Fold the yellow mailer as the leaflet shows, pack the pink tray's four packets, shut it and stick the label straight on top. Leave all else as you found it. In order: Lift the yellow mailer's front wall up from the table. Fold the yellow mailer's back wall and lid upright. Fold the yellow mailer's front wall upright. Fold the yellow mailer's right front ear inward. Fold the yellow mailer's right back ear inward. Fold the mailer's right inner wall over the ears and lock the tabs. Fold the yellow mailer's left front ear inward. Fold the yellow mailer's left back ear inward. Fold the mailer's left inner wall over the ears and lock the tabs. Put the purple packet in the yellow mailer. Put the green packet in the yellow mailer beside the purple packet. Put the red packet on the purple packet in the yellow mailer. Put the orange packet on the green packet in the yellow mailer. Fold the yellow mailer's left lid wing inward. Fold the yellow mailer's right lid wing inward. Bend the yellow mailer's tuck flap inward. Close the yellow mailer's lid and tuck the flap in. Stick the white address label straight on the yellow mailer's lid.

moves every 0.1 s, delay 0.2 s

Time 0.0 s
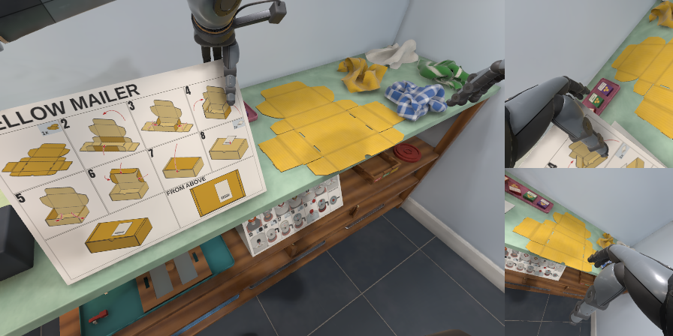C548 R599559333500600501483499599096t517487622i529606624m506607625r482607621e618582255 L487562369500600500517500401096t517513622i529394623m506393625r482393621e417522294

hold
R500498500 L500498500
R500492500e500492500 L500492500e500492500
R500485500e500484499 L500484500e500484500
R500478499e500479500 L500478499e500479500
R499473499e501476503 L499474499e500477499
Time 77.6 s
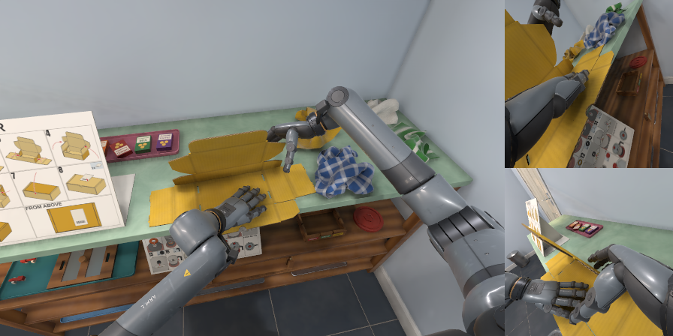C547 R512612365447560440436519574096t517487622i529607623m506602625r482605622e589593295 L492652336511598518446521419028t557397574i533357596m506347602r478356597e417621240

R493492521483513502500m500502500
R495494522483511505500 Lm500519516
R497496523483510506500
R497497523483509507500
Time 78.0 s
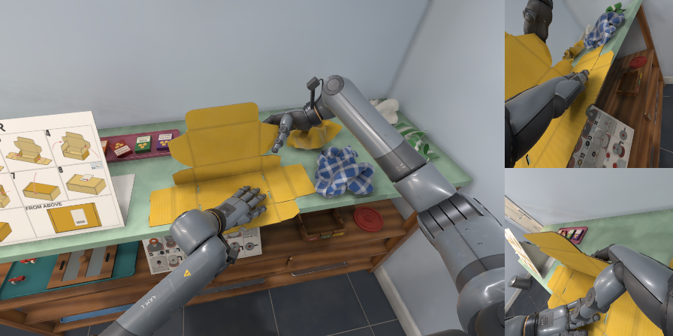C548 R508606374432542440453539579096t517487622i529607623m506606625r482607621e585591300 L492652336511598518446521419028t557397574i533357596m506347602r478356597e417621240

R497498522484508507500
R498499514490505504500
hold
hold
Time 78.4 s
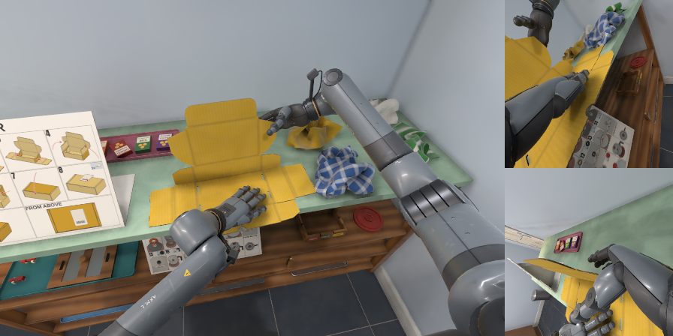C548 R506603385420517442459555573096t517487622i529607623m506607625r482607621e577588306 L492652336511598518446521419028t557397574i533357596m506347601r478356597e417621240

hold
hold
hold
hold
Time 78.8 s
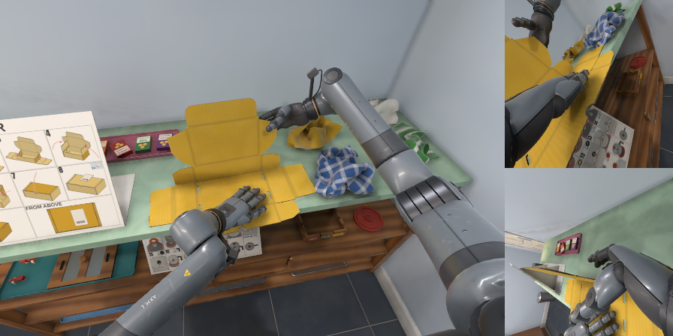C548 R506603385420516442459555573096t517487622i529607623m506607625r482607621e577588306 L492652336511598518446521419028t557397574i533357596m506347601r478356597e417621240

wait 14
Lm499518517
hold
hold
Lm499518516
R512500505 L497499498m499517516
R534500511499501501500 L497481498
R546499514 L498471498m499517515
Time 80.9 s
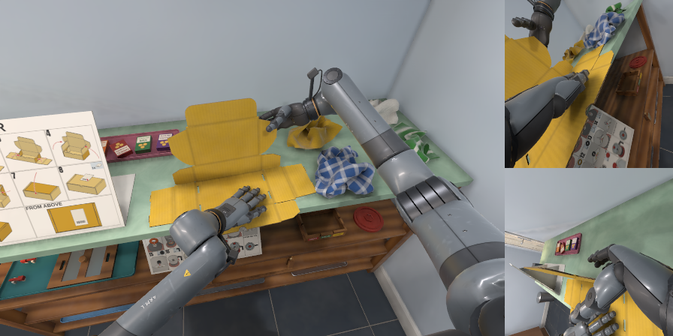C547 R506603385420517442459555573096t517487622i529607623m506607625r482607621e577588306 L492652336511598518446521419029t557397574i533357596m506347601r478356597e417621240

R542499512498501500500 L500471496497501502500m499512509
R539499510 L500480487498503501500m500493493
R544500510499501500500 L499491472499507501500m500486488
R537501499506495499500 L498499462499510501500m500486488
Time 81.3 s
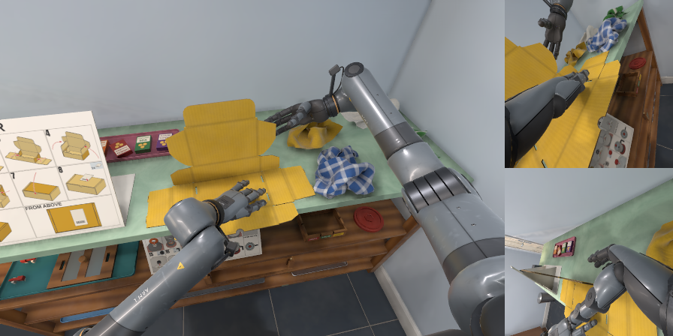C548 R522602389419515443460556572096t517487622i529607623m506607625r482607621e578583307 L491642335509599514445517418019t557397574i533357596m506365618r478356597e416619243

R520505478518484495500 L499501459499511500500m500491491
R507509464528476492500 L500502459499511500500m500495494
R503512460531473492500e526515478 L499502458499511500500
R503512464529474493500 L499503461499510500500
